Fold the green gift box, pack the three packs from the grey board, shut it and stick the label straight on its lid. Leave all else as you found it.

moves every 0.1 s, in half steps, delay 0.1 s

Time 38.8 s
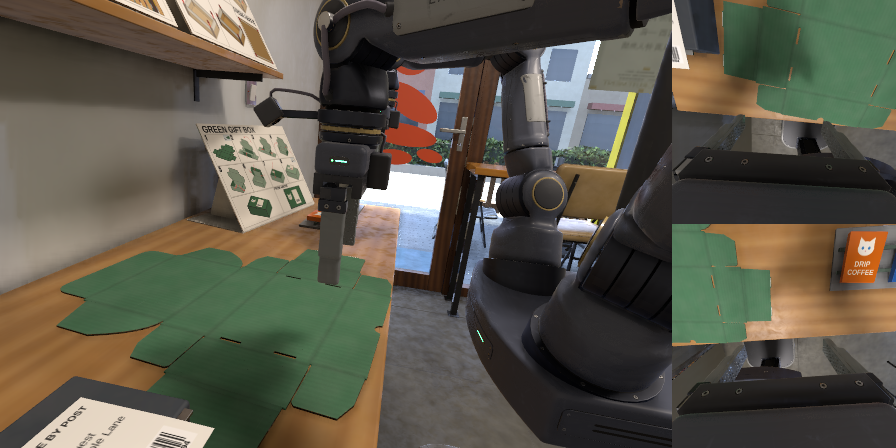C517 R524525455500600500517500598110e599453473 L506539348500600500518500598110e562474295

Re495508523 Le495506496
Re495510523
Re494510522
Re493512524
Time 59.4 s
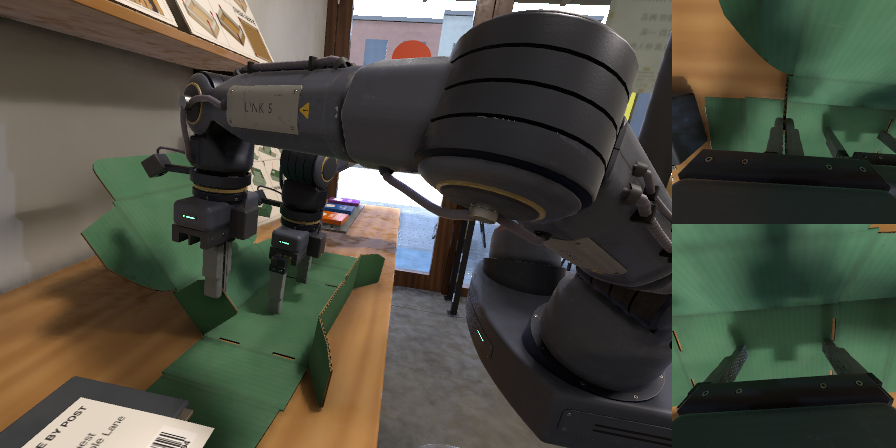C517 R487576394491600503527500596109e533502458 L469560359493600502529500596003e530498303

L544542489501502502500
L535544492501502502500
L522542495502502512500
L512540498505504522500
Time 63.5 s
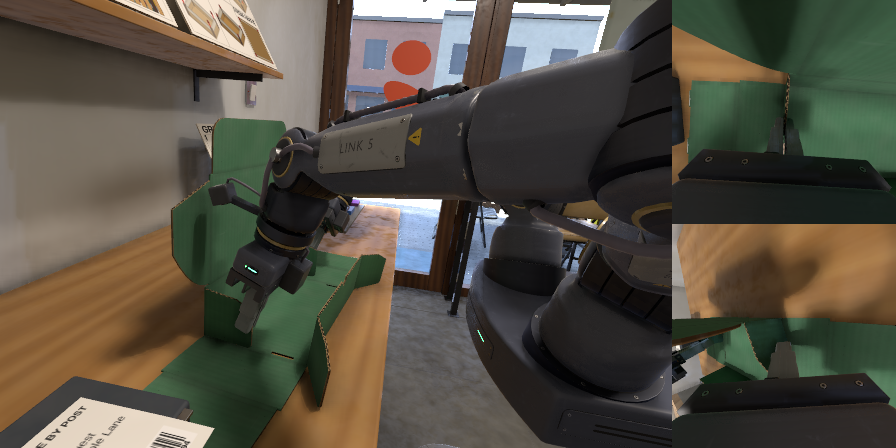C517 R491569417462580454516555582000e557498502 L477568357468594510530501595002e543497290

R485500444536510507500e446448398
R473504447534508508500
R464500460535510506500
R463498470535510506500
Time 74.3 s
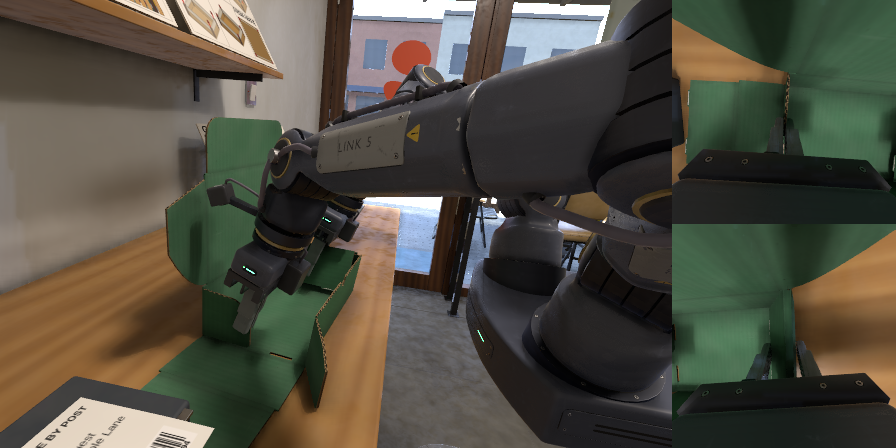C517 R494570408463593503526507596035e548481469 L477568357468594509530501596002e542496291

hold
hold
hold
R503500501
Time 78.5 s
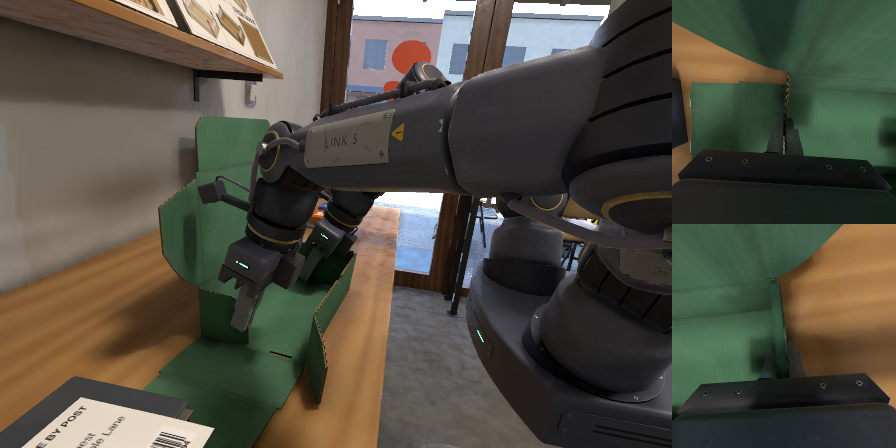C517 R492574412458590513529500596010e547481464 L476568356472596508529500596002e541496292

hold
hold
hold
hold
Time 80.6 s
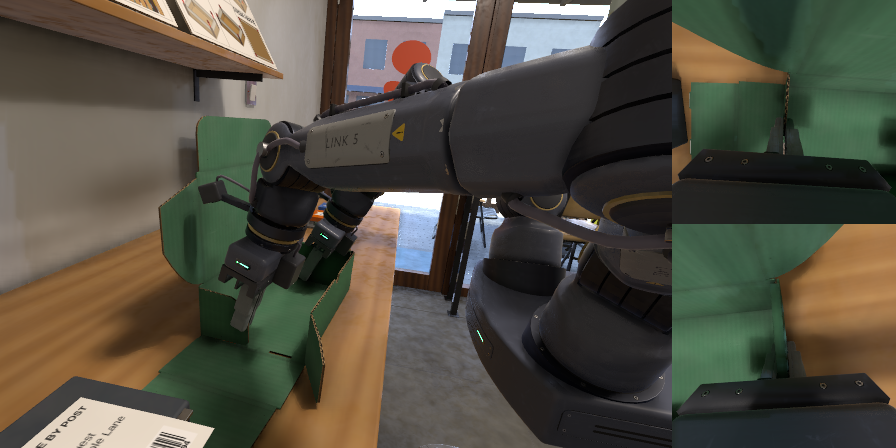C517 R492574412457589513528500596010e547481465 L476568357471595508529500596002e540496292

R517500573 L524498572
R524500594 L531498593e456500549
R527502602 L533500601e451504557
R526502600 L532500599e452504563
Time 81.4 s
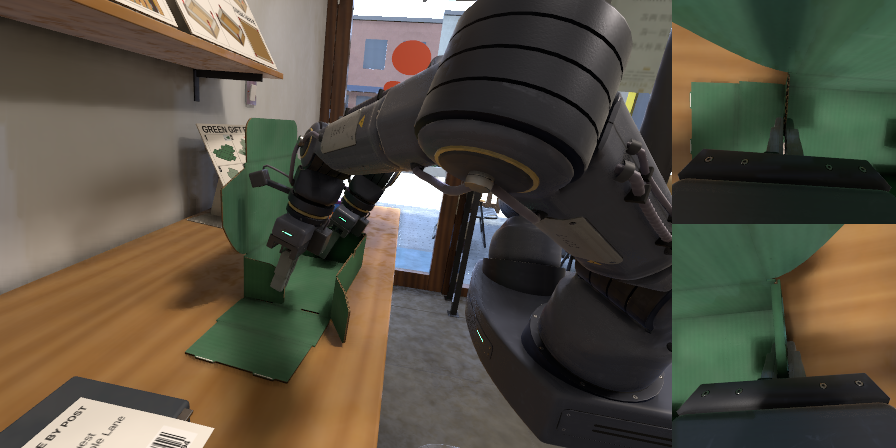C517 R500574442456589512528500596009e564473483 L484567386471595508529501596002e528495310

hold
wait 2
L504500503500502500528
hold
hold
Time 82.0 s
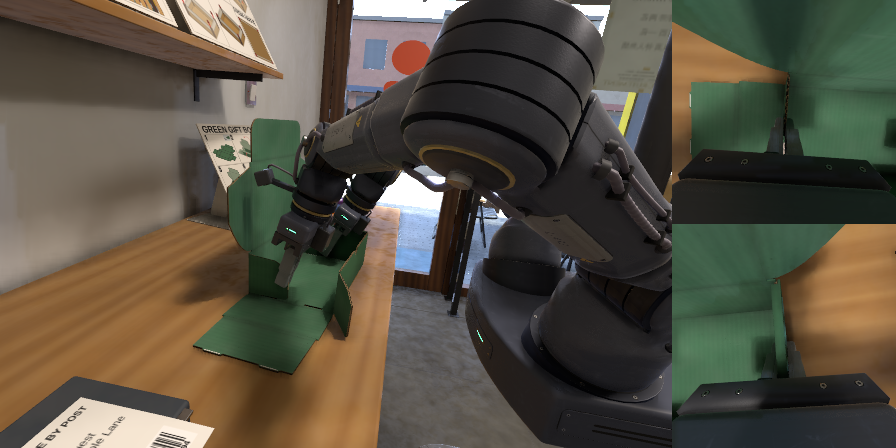C517 R501574444456589513528500596009e565472484 L485568389471595508529500596002e527496311

hold
hold
L503498501
hold
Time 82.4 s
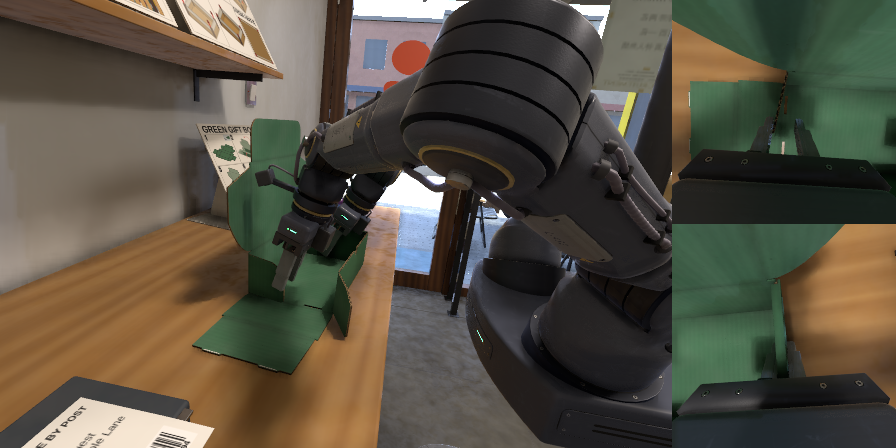C517 R501574444456589513528500596009e565472484 L485568389471595508530500595030e526496312

hold
R497506504 L499508510502498492500
R497512504 L491524525509496479500
R496516502 L491526542511496483500
L498512547510498501500
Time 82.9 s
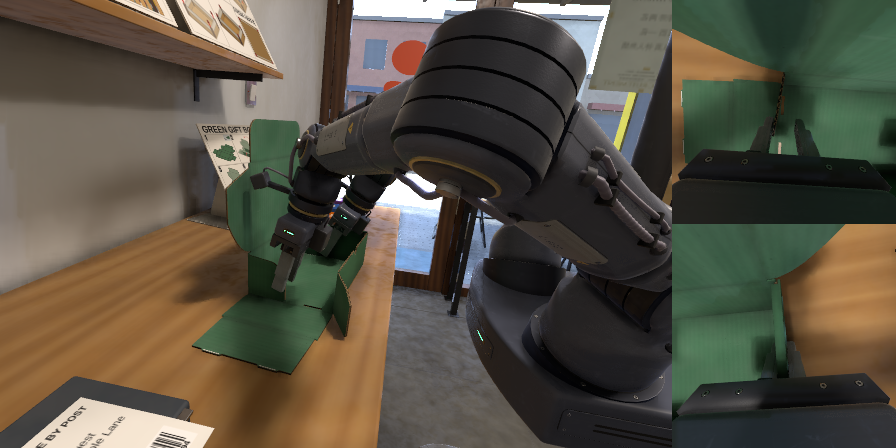C517 R501574444457589512528500596009e565473484 L484570392478597511529496596030e524499313

L503496551509498520500e491500521
L495490553510498526500e493494524
L479490557509500525500e489496534
L459490555507500526500e486502540
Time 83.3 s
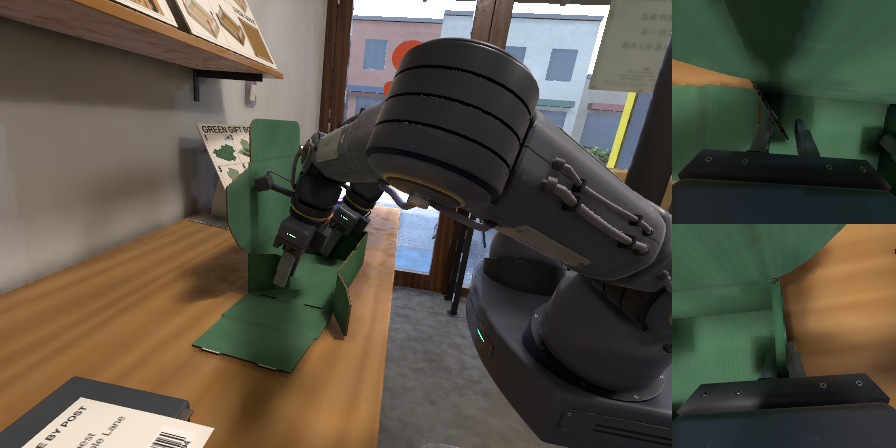C517 R501574444457589513528500596009e565473484 L483570403468593517528492596030e521500320

L459492541506500519500
L476494522
R496516502
hold
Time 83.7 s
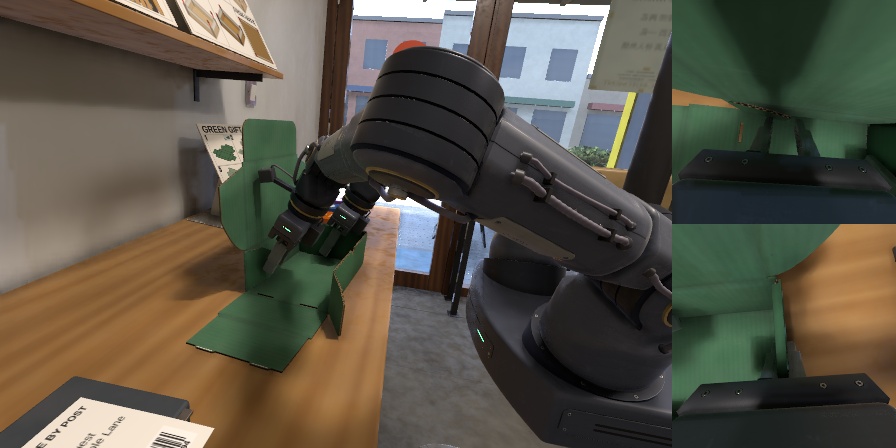C517 R501574445457589514530500595009e565473484 L477569410459589520528492596030e519501324

hold
hold
L514494488498500496500
L542486465496500489500
L555472447494500481500
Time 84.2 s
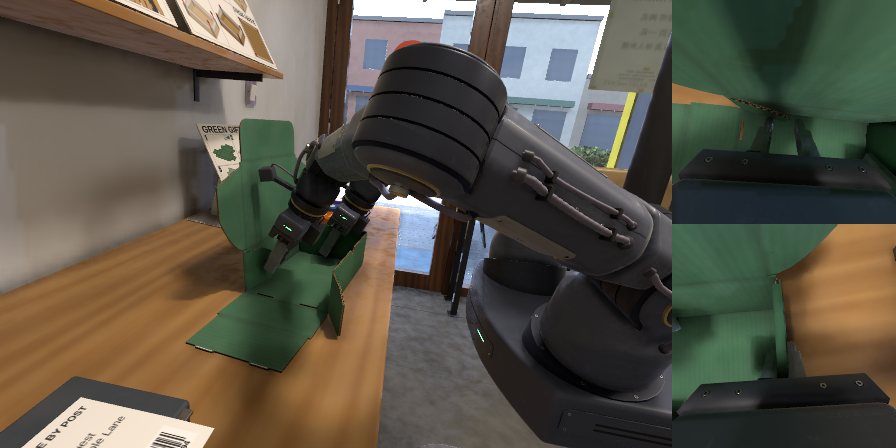C517 R501574445457589513530500595009e565473484 L479569409460590519528492596030e519500324

L543456442494502476500e527478458
R498516501 L524444444494502476500e527482458
L511438441497502479500e530484458
L503450452499502487500
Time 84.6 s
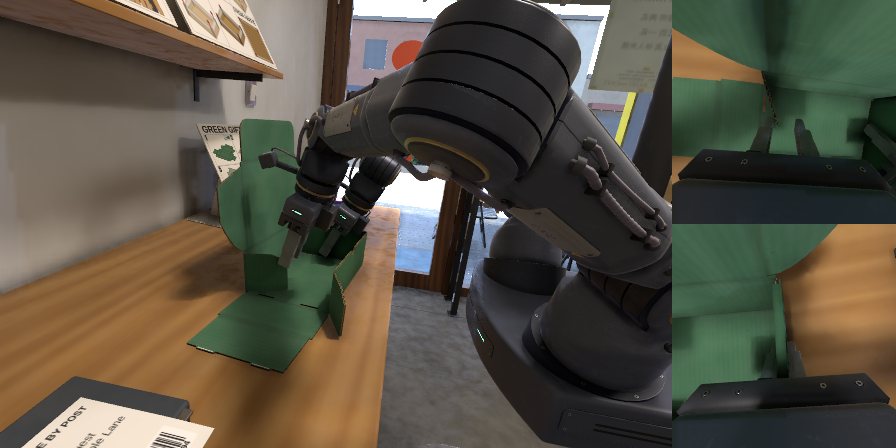C517 R501574445457589513529500596009e565473484 L486558396476596516528491596030e527494313

L503474476
L502492495499500498500
hold
L502500499
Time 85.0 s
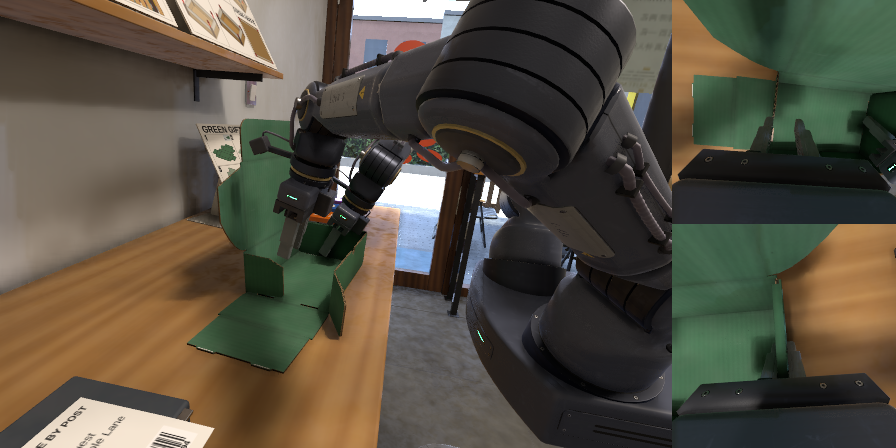C517 R501574444457589513529500596009e565473484 L486555392479596516528490596030e528493311

hold
hold
L529492475494502497470
L561486450490502494500e536472466
L579486440485502494500e547466460
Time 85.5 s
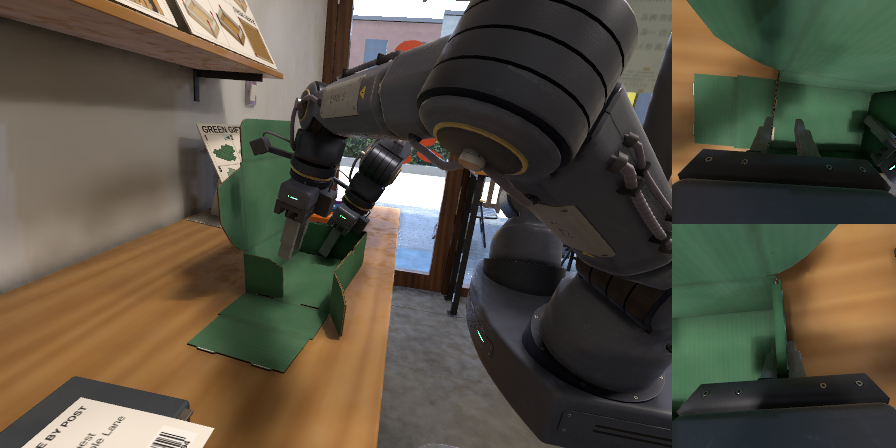C517 R501574444457589513529500596009e565473484 L488554391480597515528491596030e530492310

L582492446485502494500e545466470
L583500456484500495500e541466484
L580510467484500495500e531470494
L573530478483500498500e515480503
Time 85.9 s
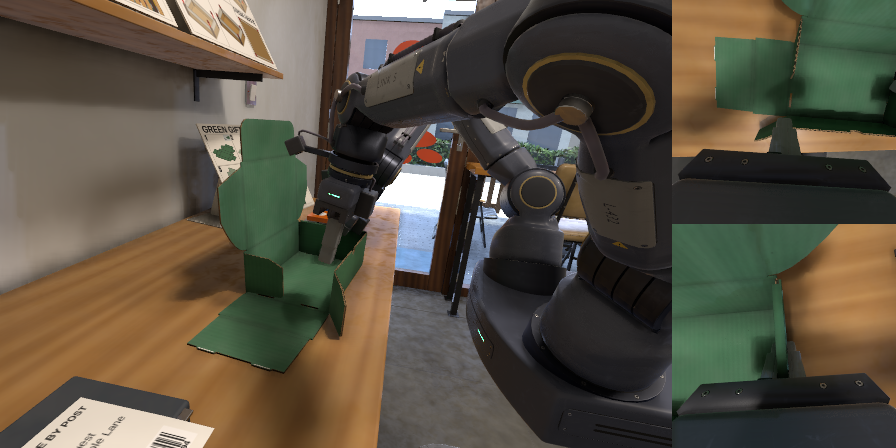C517 R501574444457589513529500596009e565473484 L504553380483598505529500596000e539485303

L556548485486498499500e497494511
L539568492489498501500e478512514
L520576496494500501500e467526514
L506570494
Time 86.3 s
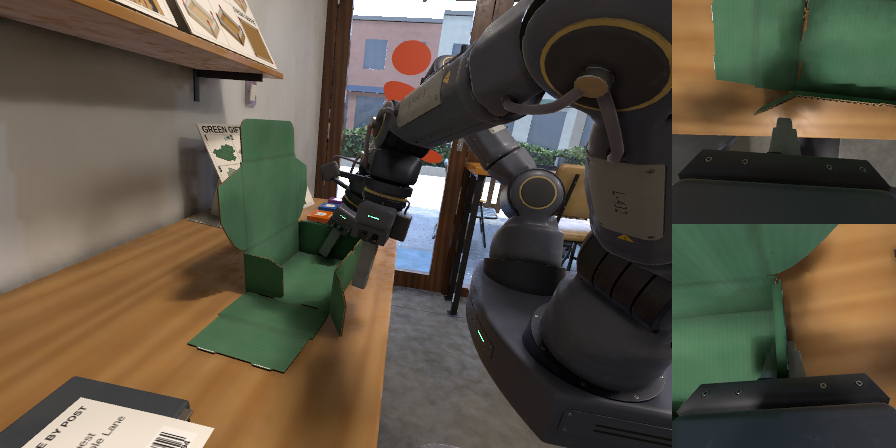C517 R501574444457589513529500596009e565473484 L516564376483598495528510595000e537485306

L491554489
L468528474507500505500
L447510466516502509500
L430500472524502507500e535526435
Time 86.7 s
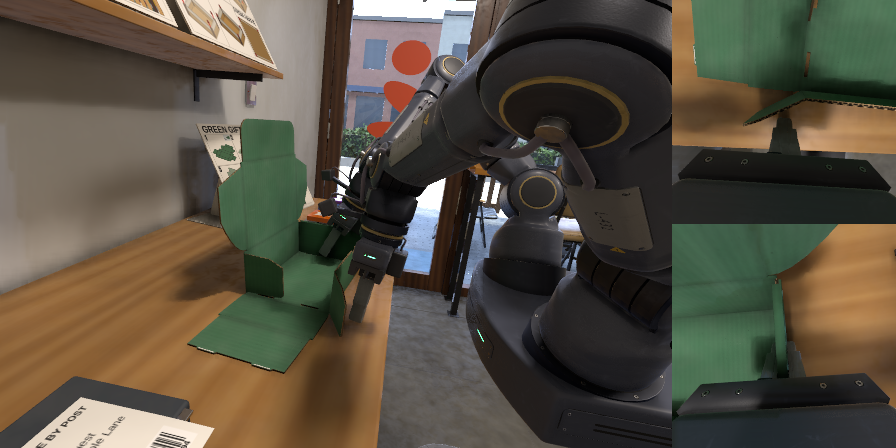C517 R501574444457589513529500596009e565473484 L512574373481598497528508596000e538489301

L424498491530502500500e517546445
L428500515530504488500e490558469
L437500535524504478500e462562498
L450498558516504471500e439556534
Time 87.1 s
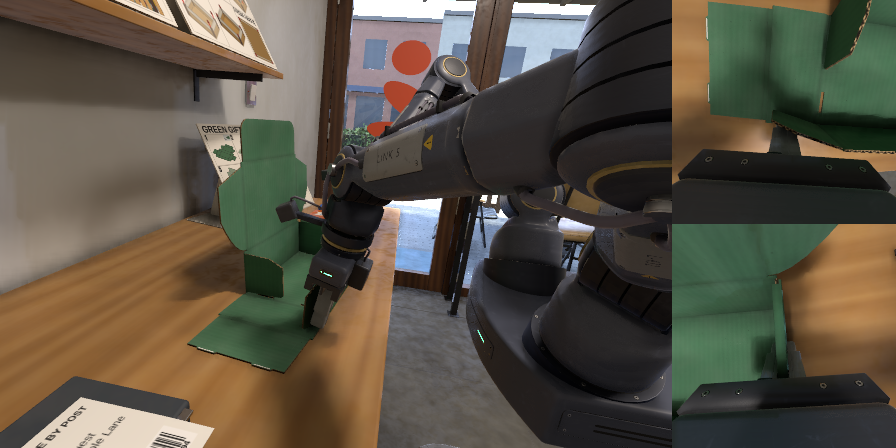C517 R501574444457589513529500596009e565473484 L498574372485597517530488595000e537499294

L467498573507504467500e426550561
L489498575496504468500e429536578
L508500569488502470500
L526500559481502478500
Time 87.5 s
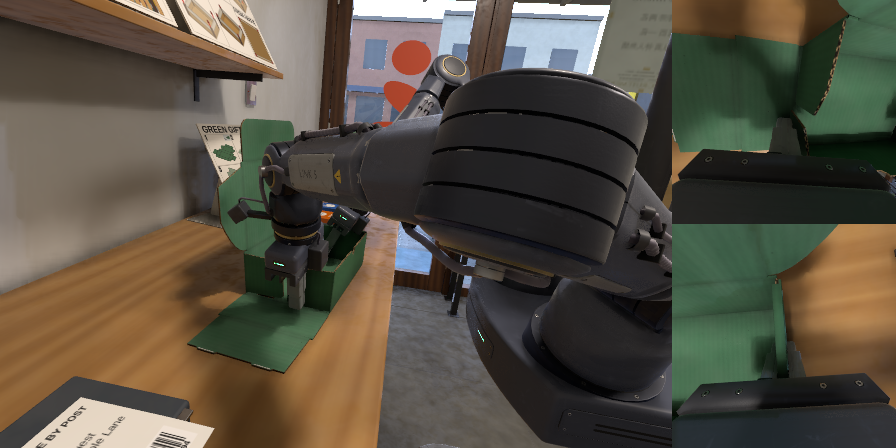C517 R501574444457589513529500596009e565472484 L492574386509598520529479593000e523507308

L540498551478502485500
L556498540476502490500
L560498526479502495500e488488545
L542500513487502498500
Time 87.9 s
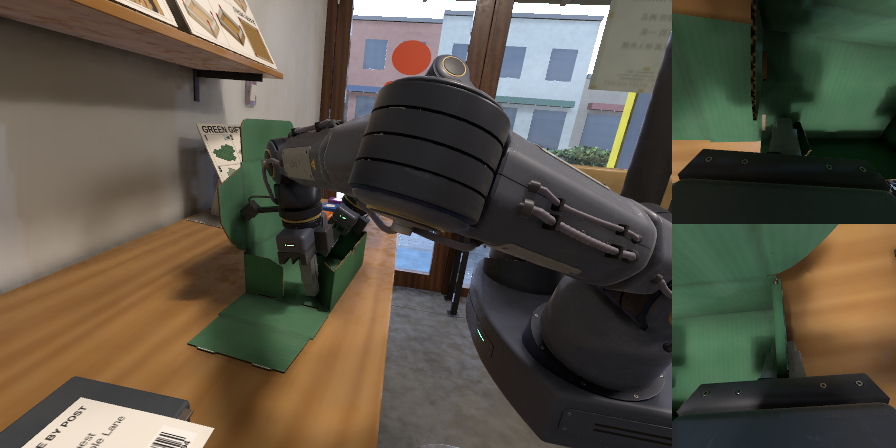C517 R501574444457589513529500596009e565473484 L501574395519598504528490596000e518504322

L518500504
hold
hold
hold
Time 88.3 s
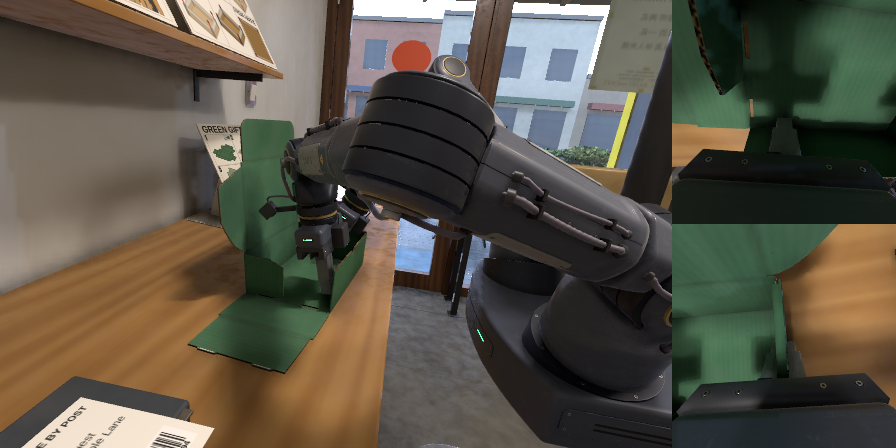C517 R501574444457589513529500596009e565473484 L504574396520598501529494596000e518504323

hold
hold
L469500490509498504540
L440500474518498508540
L434500452525496512540
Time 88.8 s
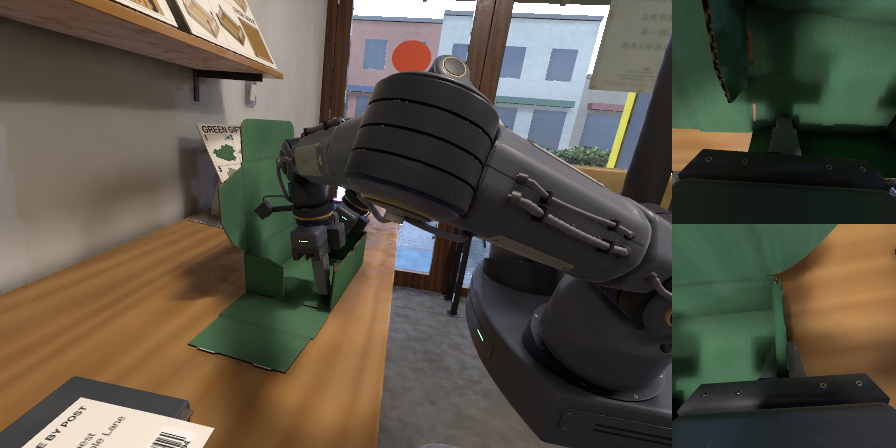C517 R501574444457589513529500596009e565473484 L498574394517598507528488595000e519505319

L452496438524498514540e535512414
L463482425518498513540e543502417
L463466417512498509540e545492429
L465464416506498506528e541490443
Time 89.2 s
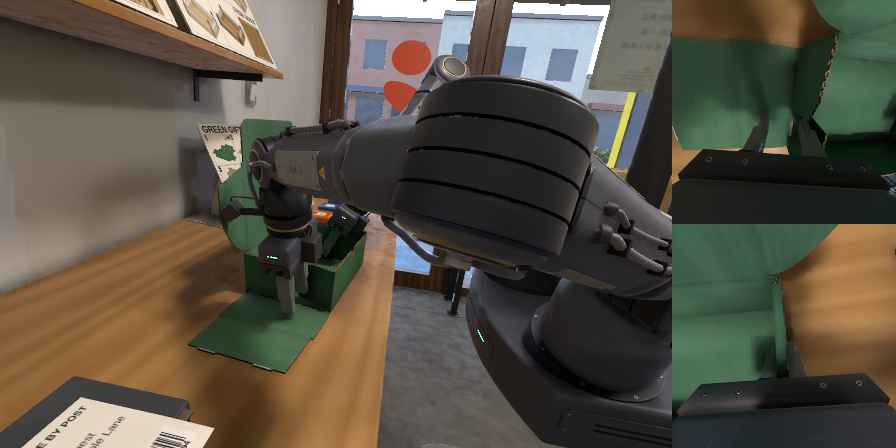C517 R501574444457589513529500596009e565473484 L490572381510598520528478594049e525506306

L465468412505498504500e539494451
L465480412504500503500e534500458
L468490408e530504463
L467498406e526508468
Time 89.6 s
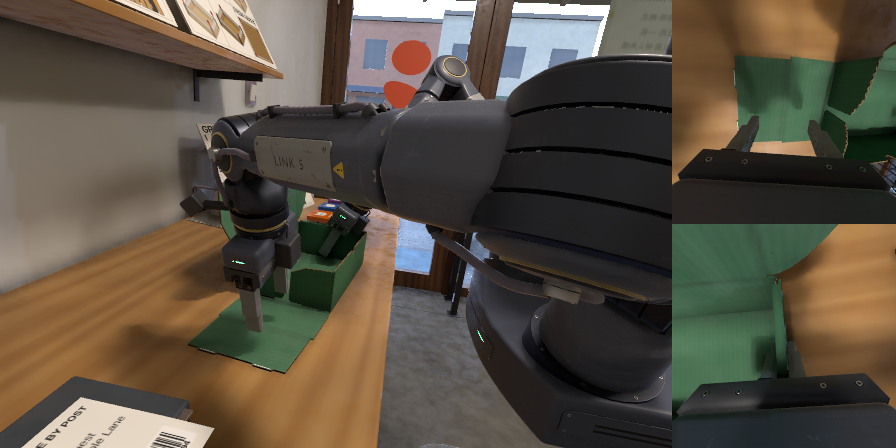C517 R501574444457589513529500596009e565473484 L482566361507597523528476593070e535505293

L467502406e521510472
R499514503489500509500 L466504405e517512477
R499514503479500512500 L469502412e514512481
R499514503474500515500 L484504454
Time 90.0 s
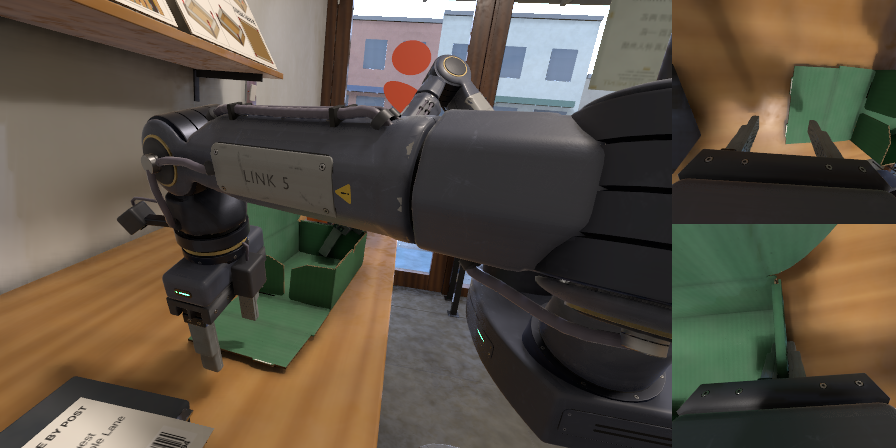C517 R501574445455589506529508596009e567472486 L475567341507597523528476593070e539508288

R499514503477500513500 L499504498
R499514503485500510500 L507504521
L508502523
R498514501505502504500 L505498518504500500500
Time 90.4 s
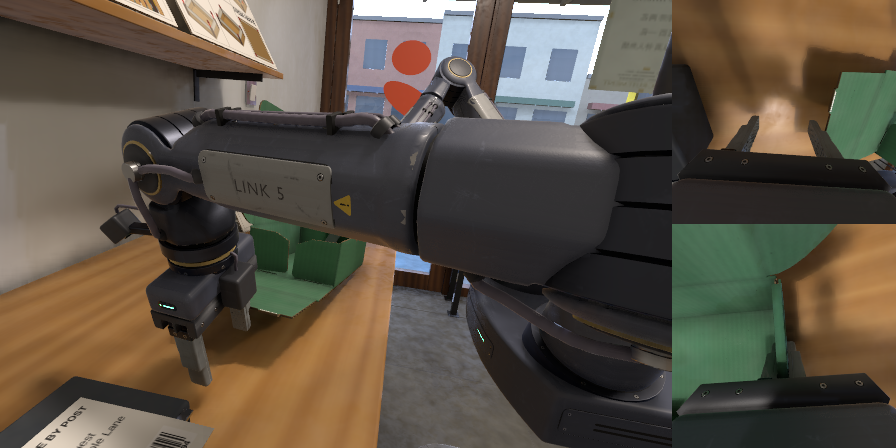C517 R501574445452588496528520594009e571472490 L475567342507597523528476593070e538508288

R498514501510500501500 L505494518508500498500
R497514499514500501500 L507486521512500498500
R497516499514500501500 L508478527518500495500
R498516501514500501500e472514490 L511470537524500494500
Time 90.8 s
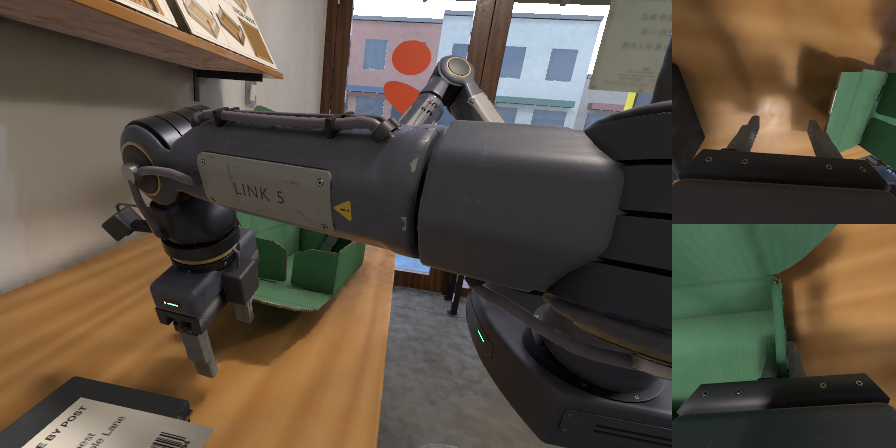C517 R501574445454589504528511595009e568472487 L476565345509595531527468591069e539509288

R498516501516500500500 L514468547529500491500
R498516501516500500500 L519468560531500490500e495528496
R499516503513500502500 L523470570532500492500
L527466586529500495500
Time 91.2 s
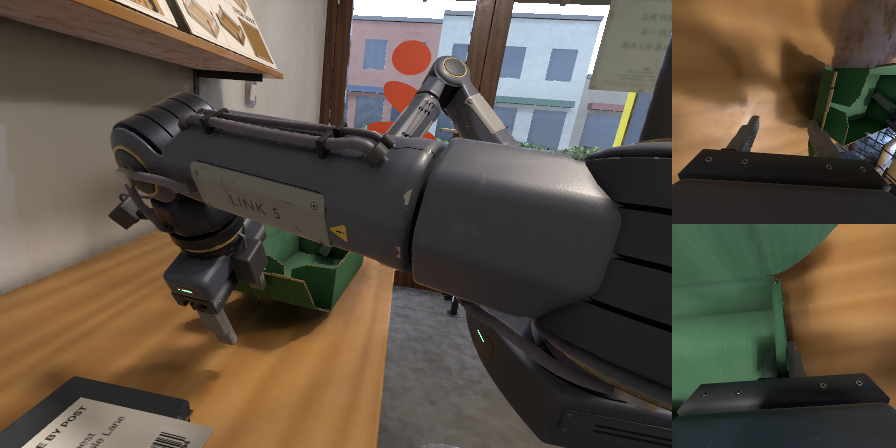C517 R501574444457589512529501596009e565473485 L479559355514587548525450583070e538512287

L529468594523500501500
L530480600515502506500e487508509
L527494595508500510500e483508514
L525506587504500511500
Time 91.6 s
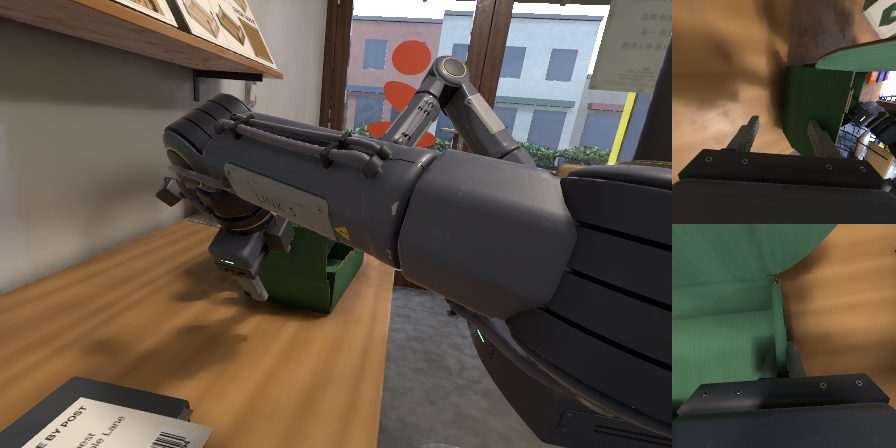C517 R501574444457589513529500596009e565473485 L484555373513579560526439575070e536514288

L525510582502500512500
L521516571499500514500
L518522557494498517500
L520524544483496519500
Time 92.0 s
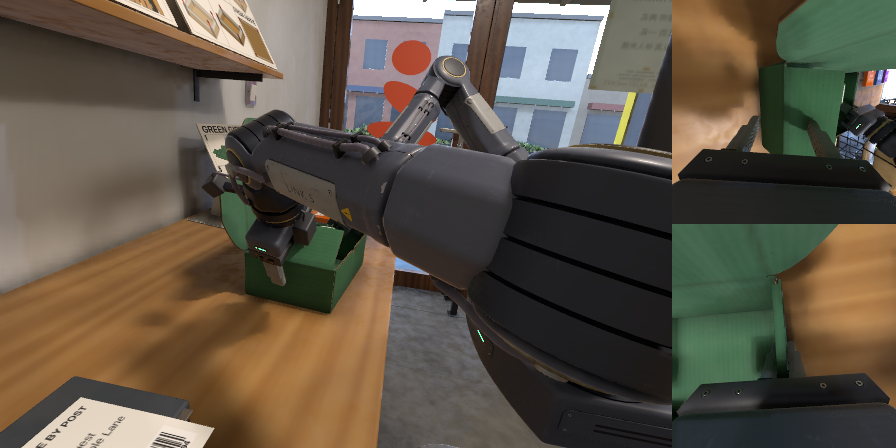C517 R501574444457589512528501596009e565473485 L488557388505580560531441575070e533513291

L524524530474496519500e492448532
L516524516468494517500e491444542
L507526508468492513500
L500516504477494508500
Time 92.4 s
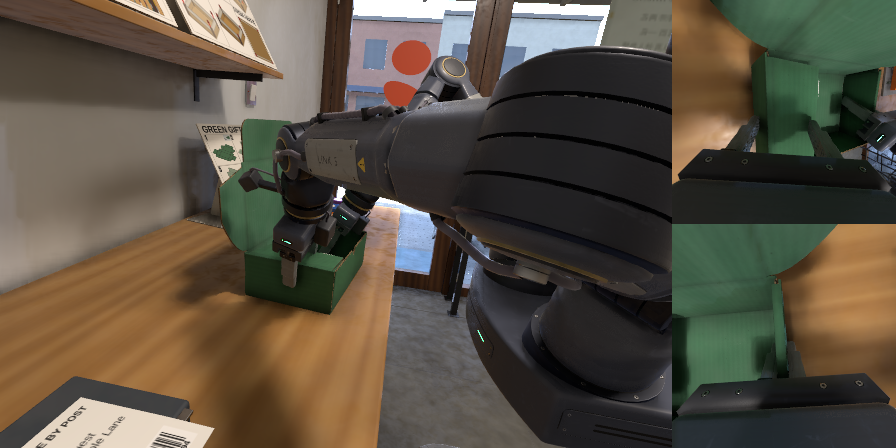C517 R501574444457589513528500596009e565473485 L492562394493589545534460585070e532504297

hold
hold
hold
L490512490489498509466
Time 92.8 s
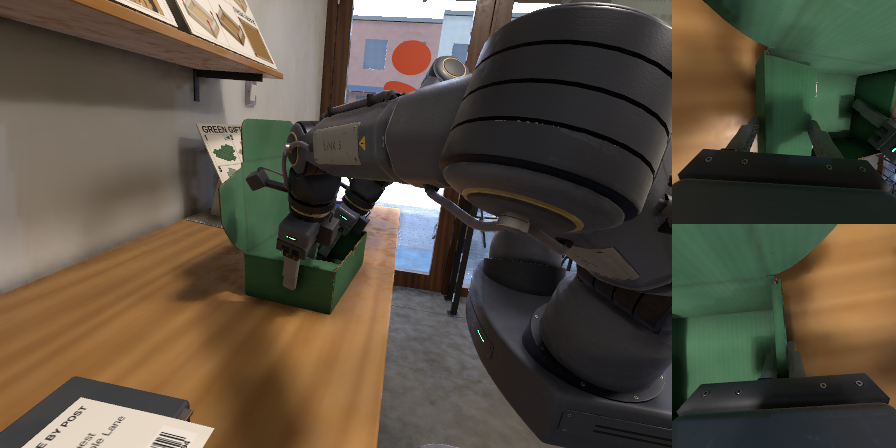C517 R501574444457589513529500596009e565473485 L491564394491592538534467588070e530499302

L480522481478494519500
L481522486478494522500
L484516493483494519500
L487514498486494517500
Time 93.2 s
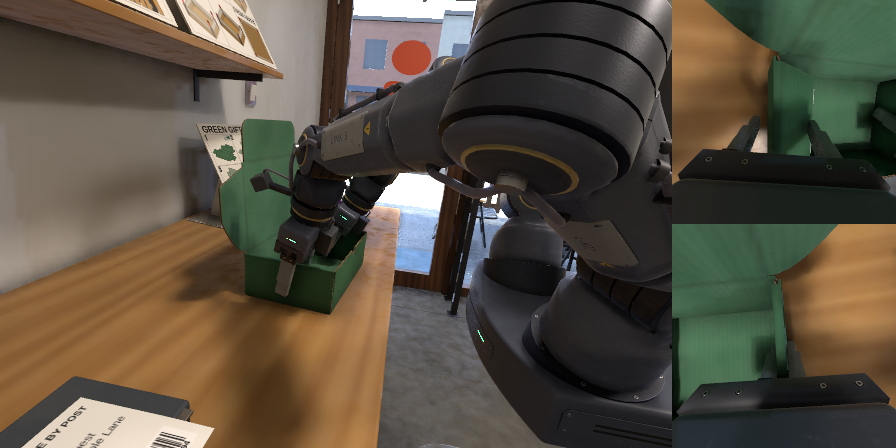C517 R501574444457589513529500596009e565473484 L488568392478594526534483593054e530494307

L487514498487494518500
L486516499486492524500e491484533
L482516501483490528500e487486539
L487510501487492518500
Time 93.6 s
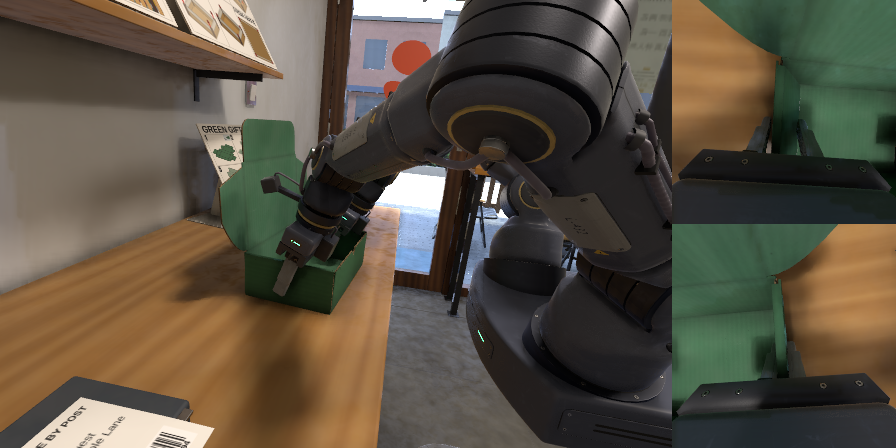C517 R501574444457589513529500596009e564473484 L485571392462592514530497595036e529490313

hold
hold
hold
L496500497501500506463
L491500496504500511500
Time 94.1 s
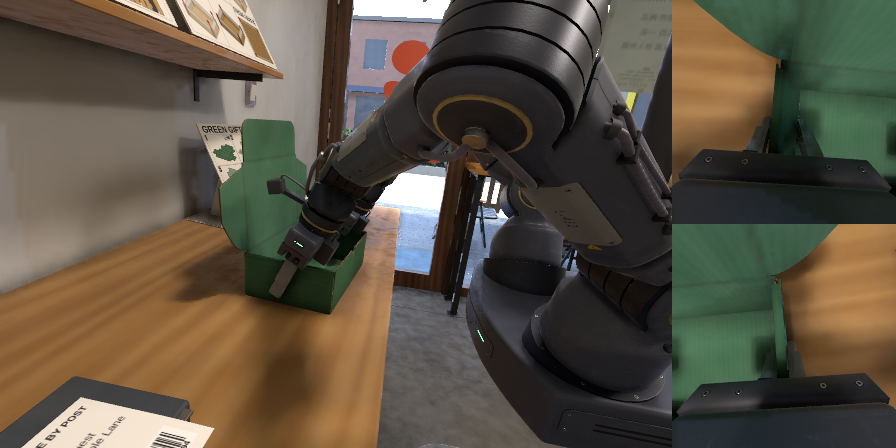C517 R501574444457589513529500596009e565473484 L484571392459591512528500596037e528490315

L491500491503500510500
L494498489
L495500487
hold
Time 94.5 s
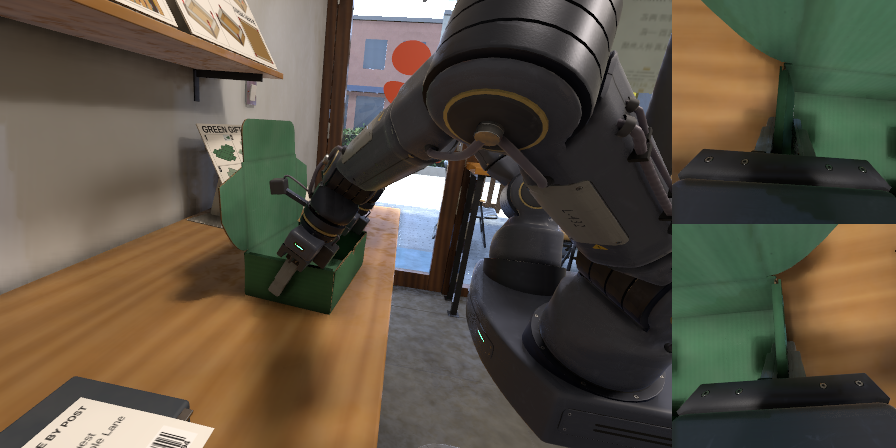C517 R501574444457589513529500596009e564473484 L482571390455588514529500596015e530489313

hold
L500508500498500501497
L500512500
L500520500
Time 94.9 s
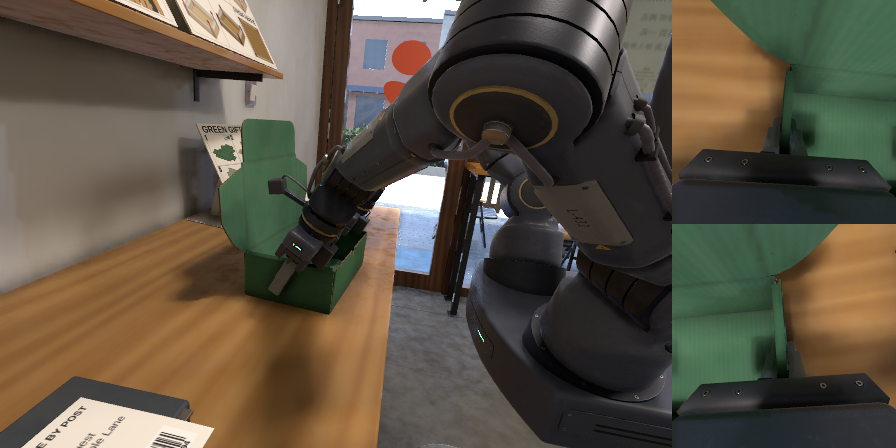C517 R501574444457589513529500596009e564473484 L482571390454588513529500596009e530489313

L498528501500500500506
L498538501
L496540502
L498538501
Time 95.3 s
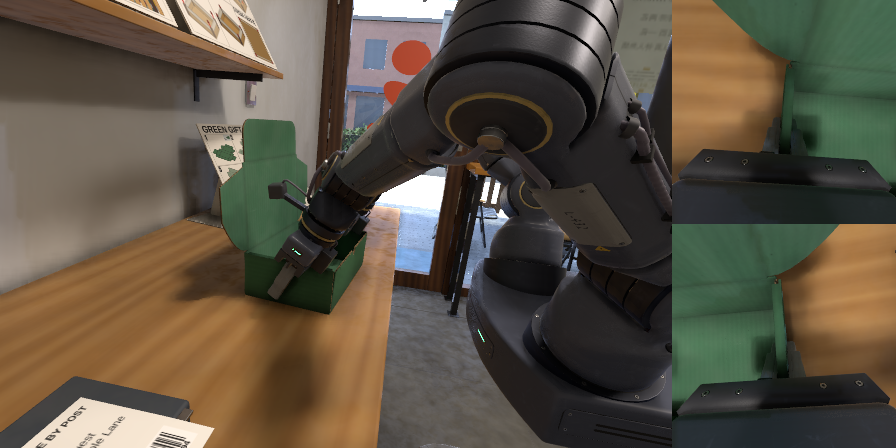C517 R501574444457589513529500596009e564473484 L482573390455588513529500596010e528490314

L496538500
hold
L494536501
hold
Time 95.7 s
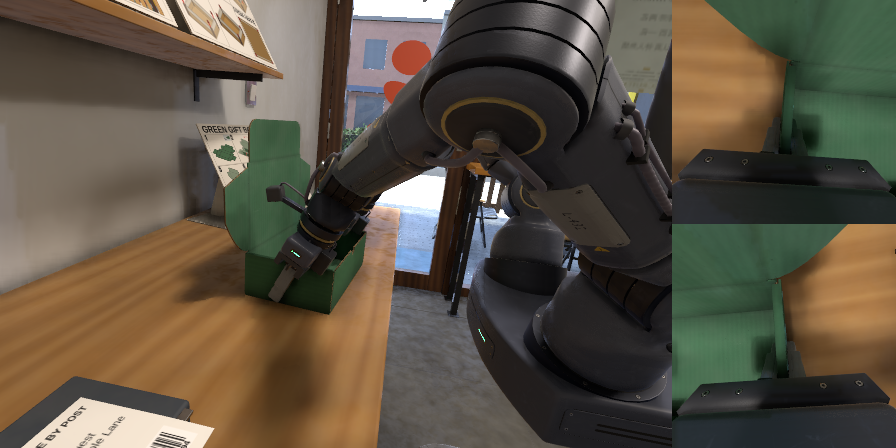C517 R501574444457589513529500596009e564473484 L482574390456589513529501596009e528491314

L494534501
L496522500
L496512502
L496508502
hold
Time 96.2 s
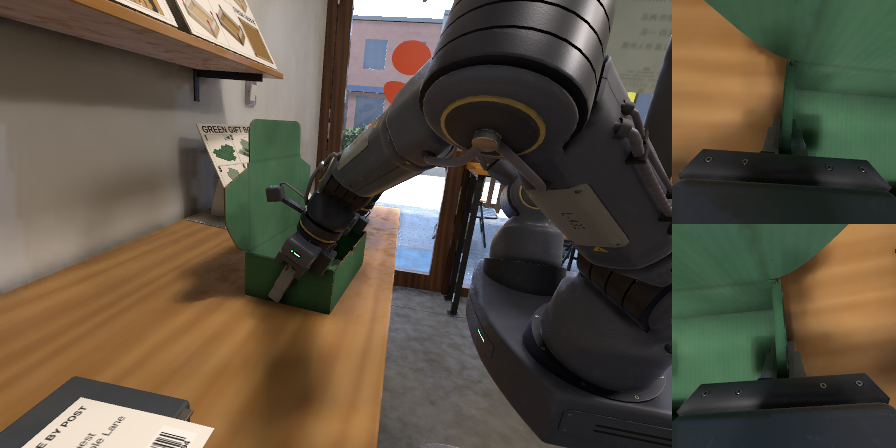C517 R501574444457589513529500596009e564473484 L482574390457589513529501596009e528490314

hold
L500500500500500500500
hold
hold
hold
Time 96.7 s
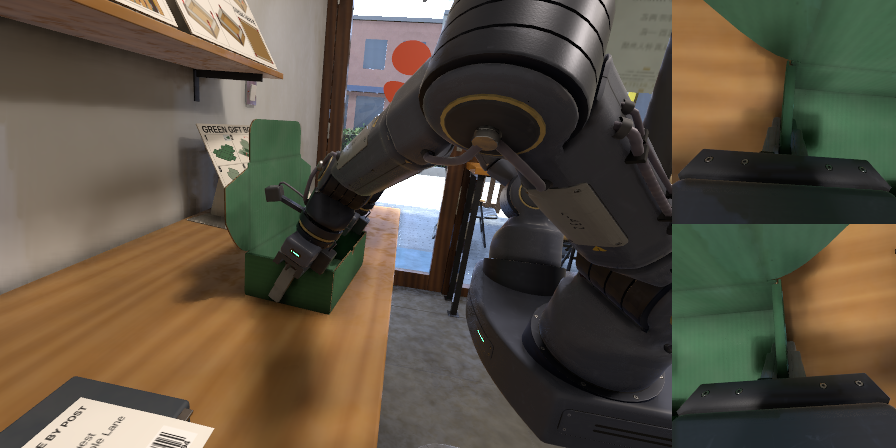C517 R501574444457589513529500596009e565473484 L482574390457590513529500596009e529490314

L502498499500500500500
hold
hold
L500500500
L500500500501500502535
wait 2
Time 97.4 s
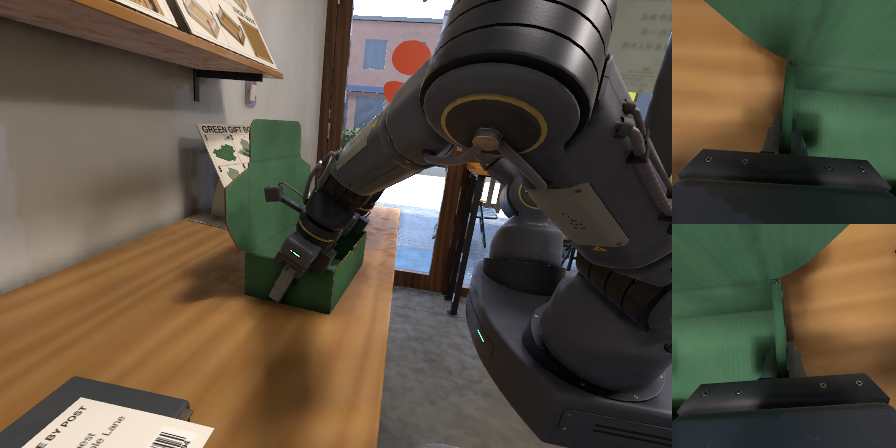C517 R501574444457589513529500596009e565473484 L483574390458590513529500596009e529490313

hold
hold
hold
hold
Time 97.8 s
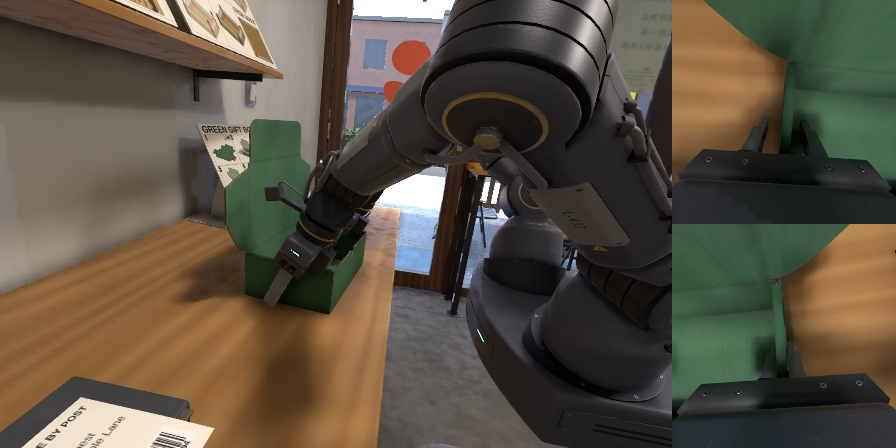C517 R501574444457589513529500596009e565473484 L482574390457590513529500596044e529490313

L501496502500500504500
L499488503501500506500
L509462500499500498500
L524430494494498485500
L533408489492502477500e535462490
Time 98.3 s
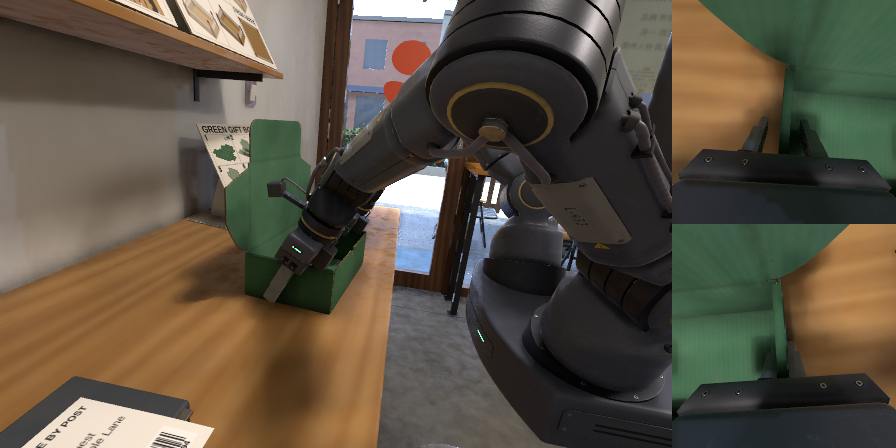C517 R501574444457589513529500596009e565473484 L483571390456589513529500596044e530488313

L531404485494506476500e531472485
L520414487495514482500e525482484
L507426496497522490500
L496434502499530498500
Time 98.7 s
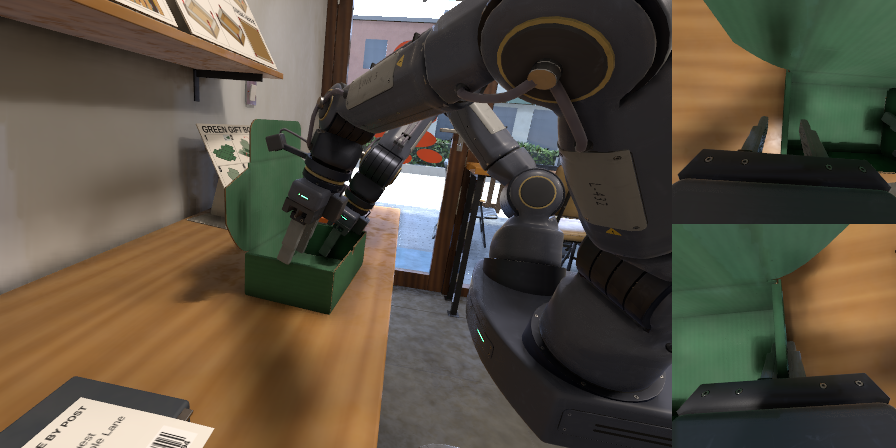C517 R501574444457589513529500596009e565473484 L488552387470595510533500594044e537481311

L492438507499534503500
L493444508500536504500
L491444509501536506500e501506490
L491444509503536505500
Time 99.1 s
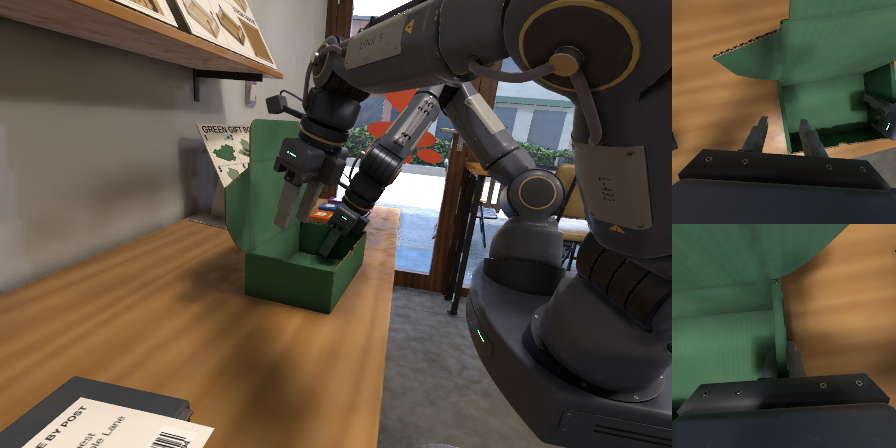C517 R501574444457589513529500596009e565473484 L487538388473595517556501583044e539480309

L491442509503536505500
L493444508501536506500
L494444510501536506500
L492442511501536506500e487510505
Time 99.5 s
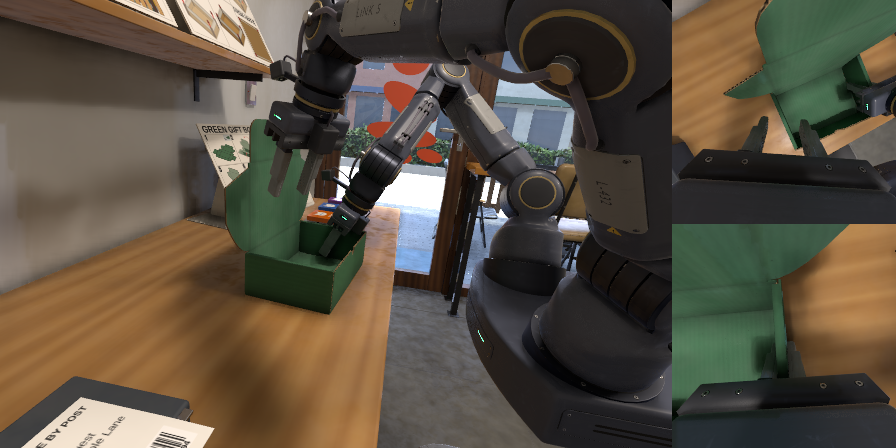C517 R501574444457589513529500596009e565473484 L485528389474593525574502568044e539481308

L493442508502536504500e483512507
L493444508503536505500e483510511
L494446510501536506500e485508515
L492452514501536506500
